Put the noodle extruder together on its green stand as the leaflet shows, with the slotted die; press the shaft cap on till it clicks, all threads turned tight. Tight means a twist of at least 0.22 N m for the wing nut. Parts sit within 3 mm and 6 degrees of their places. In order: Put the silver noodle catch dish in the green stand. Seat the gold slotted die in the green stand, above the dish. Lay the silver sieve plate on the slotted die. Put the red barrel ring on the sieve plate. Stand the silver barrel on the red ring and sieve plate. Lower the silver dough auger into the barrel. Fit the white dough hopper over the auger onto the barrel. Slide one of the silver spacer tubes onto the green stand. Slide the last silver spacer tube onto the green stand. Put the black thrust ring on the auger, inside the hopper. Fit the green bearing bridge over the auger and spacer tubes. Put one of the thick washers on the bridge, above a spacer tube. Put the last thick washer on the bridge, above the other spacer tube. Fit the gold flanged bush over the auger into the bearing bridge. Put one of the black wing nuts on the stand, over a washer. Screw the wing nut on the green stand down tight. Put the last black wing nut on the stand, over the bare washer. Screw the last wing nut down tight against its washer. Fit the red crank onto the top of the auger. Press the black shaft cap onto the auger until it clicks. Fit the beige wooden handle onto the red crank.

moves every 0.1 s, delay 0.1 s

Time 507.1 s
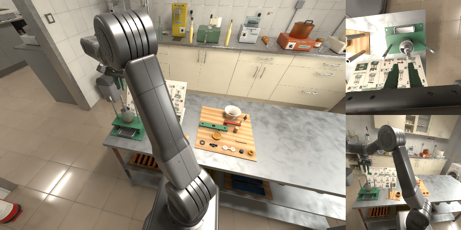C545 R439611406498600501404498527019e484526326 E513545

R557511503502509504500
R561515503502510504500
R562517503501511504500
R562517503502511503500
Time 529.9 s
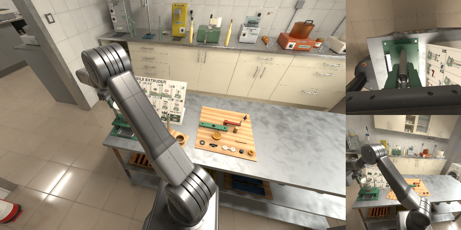C545 R413646410501600500522500597018e460548340 E513545

hold
R501500499
hold
hold
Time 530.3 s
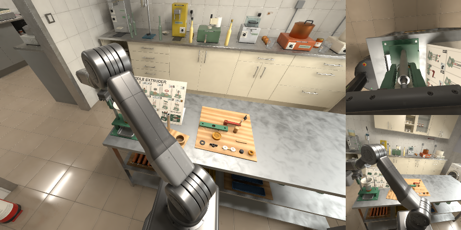C545 R413647409500600500522500597028e460548340 E513545

hold
R501487499
R501474499
R501461499
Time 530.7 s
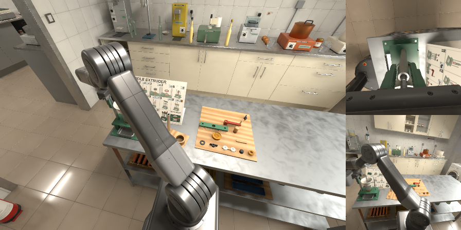C545 R413642409500600500522500597028e461546339 E513545

R501454499
R503450498
R508451498500500500504
R520458497
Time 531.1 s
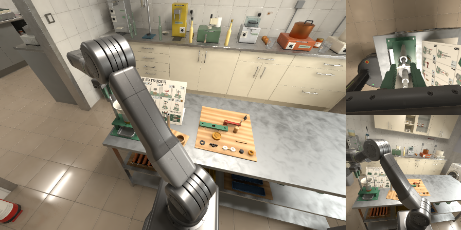C545 R415621409500600500522500597028e466540335 E513545

R534466495
R549477493
R560488492
R565497491
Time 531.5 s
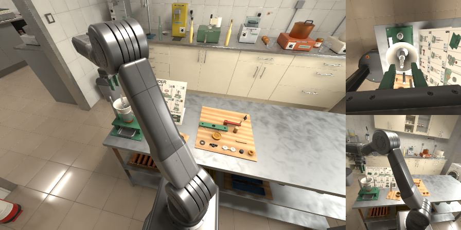C545 R434611407500600500522500597032e479529329 E513545

R566503491500499500500
R564511491
R562519491
R559528492
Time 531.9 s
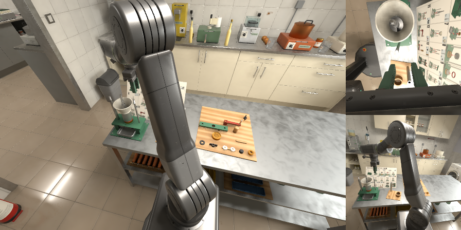C545 R462616403499600500521500598032e493522323 E513545

R557534492
R555537492500499499500
R553538492
R547538493
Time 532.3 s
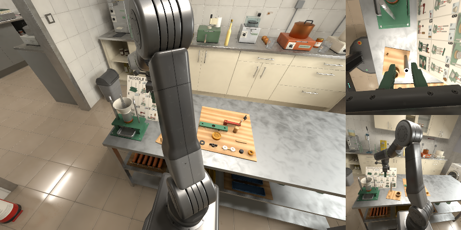C545 R486632400500600500520500598032e500521325 E513545

R539536494
R525531496
R512524498
R504513499
